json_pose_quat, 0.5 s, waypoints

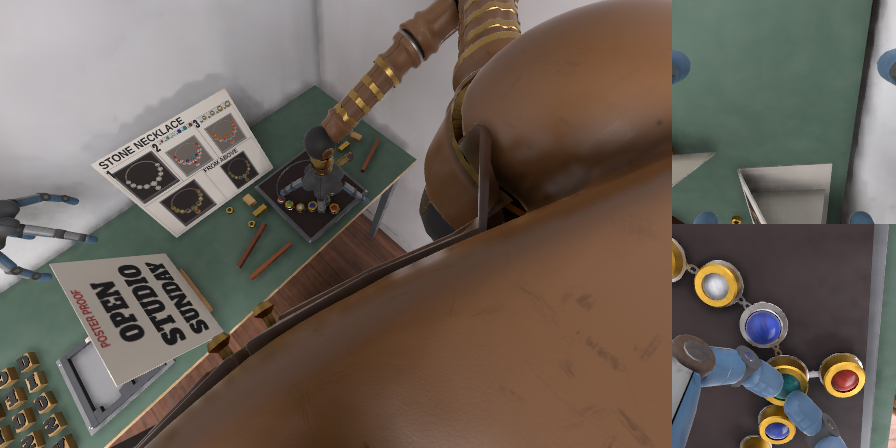R 448 -270 39, 0 0 -100, -72 69 0, 10, tips 0 -15 162, 143 0 160, 0 14 161, -145 0 159. L 737 418 168, 2 -20 -98, 68 72 -13, 190, tips 0 105 179, 105 0 179, 0 -105 179, -105 0 179. Base. Camera 83 -35 811, 31 -25 -92, -61 -79 0
{"right": {"position": [0.448, -0.270, 0.039], "rotation": [0.001, -0.392, 0.920, -0.001], "gripper": 0.010, "thumb": [0.000, -0.015, 0.162], "index": [0.143, 0.000, 0.160], "middle": [0.000, 0.014, 0.161], "ring": [-0.145, 0.000, 0.159]}, "left": {"position": [0.737, 0.418, 0.168], "rotation": [0.048, 0.364, 0.926, -0.091], "gripper": 0.190, "thumb": [0.000, 0.105, 0.179], "index": [0.105, 0.000, 0.179], "middle": [0.000, -0.105, 0.179], "ring": [-0.105, 0.000, 0.179]}, "base": [0.000, 0.000, 0.000]}

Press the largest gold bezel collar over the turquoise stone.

{"right": {"position": [0.447, -0.270, 0.022], "gripper": 0.001, "thumb": [0.000, -0.010, 0.157], "index": [0.143, 0.001, 0.161], "middle": [0.000, 0.006, 0.155], "ring": [-0.140, 0.000, 0.163]}, "left": {"rotation": [0.047, 0.364, 0.926, -0.091]}}
